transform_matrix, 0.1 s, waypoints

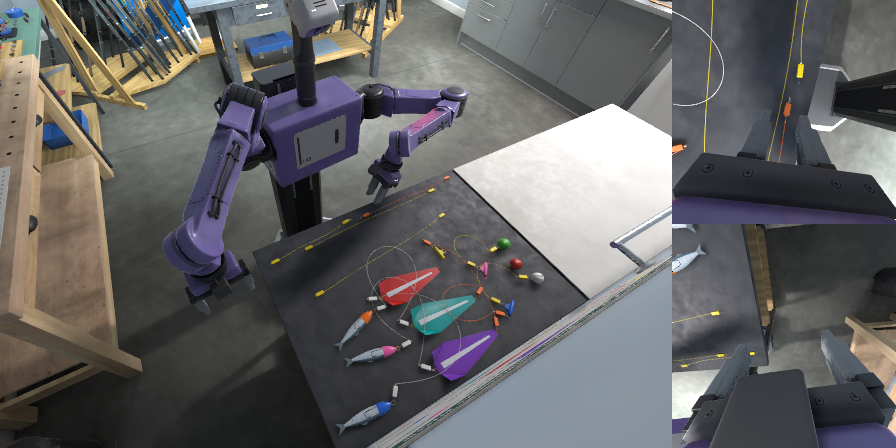R 488 -468 274, 0 0 -100, 0 -100 0, 94. L 335 83 120, -2 -34 -94, -100 5 0, 34. Base. Camera 857 -427 934, -49 33 -81, 55 83 1
right matrix: 1.000 0.000 0.000 0.488 0.000 -1.000 -0.001 -0.468 0.000 0.001 -1.000 0.274; gripper: 0.094
left matrix: -0.045 -0.999 -0.020 0.335 -0.939 0.049 -0.341 0.083 0.341 0.003 -0.940 0.120; gripper: 0.034
base: 0.000 0.000 0.000

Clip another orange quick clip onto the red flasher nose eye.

right matrix: 1.000 0.000 0.000 0.488 0.000 -1.000 0.000 -0.468 0.000 0.000 -1.000 0.274
left matrix: -0.040 -0.999 -0.012 0.334 -0.938 0.041 -0.343 0.084 0.344 -0.003 -0.939 0.111
base: 0.000 0.000 0.001
